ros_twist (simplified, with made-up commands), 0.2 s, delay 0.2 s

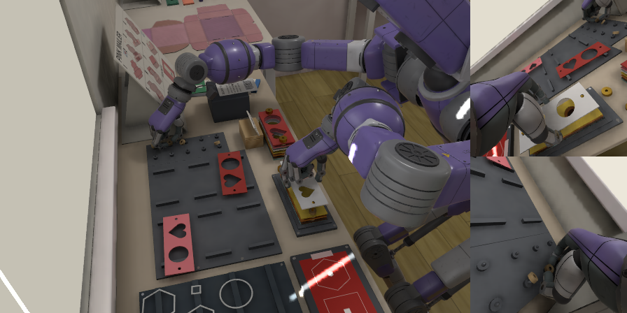R 695 -298 1, 7 -11 -99, 84 54 0, 4, tips 17 32 106, 18 59 108, 7 43 73, -10 40 64. L 415 0 62, 0 0 -100, -100 -1 0, 36, tips 15 -11 125, 15 -81 126, 6 -44 69, -10 -41 61. Base. Camera 666 669 717, -12 -77 -63, -98 21 -7

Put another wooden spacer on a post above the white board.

right_twist: {linear: {x: 0.000, y: 0.000, z: 0.000}, angular: {x: 0.00, y: 0.00, z: 0.00}}
right_gripper: {position: 0.001}
right_thumb: {thumb_x: 0.000, thumb_y: 0.000, thumb_z: 0.000}
right_index: {index_x: 0.000, index_y: 0.000, index_z: 0.000}
right_middle: {middle_x: 0.000, middle_y: 0.000, middle_z: 0.000}
right_ring: {ring_x: 0.000, ring_y: 0.000, ring_z: 0.000}
left_twist: {linear: {x: -0.001, y: 0.002, z: -0.028}, angular: {x: 0.00, y: 0.00, z: 0.00}}
left_gripper: {position: 0.022}
left_thumb: {thumb_x: 0.000, thumb_y: 0.000, thumb_z: 0.000}
left_index: {index_x: 0.000, index_y: 0.000, index_z: 0.000}
left_middle: {middle_x: 0.000, middle_y: 0.000, middle_z: 0.000}
left_ring: {ring_x: 0.000, ring_y: 0.000, ring_z: 0.000}
cmd_vel: {linear: {x: 0.000, y: 0.000}, angular: {z: 0.00}}
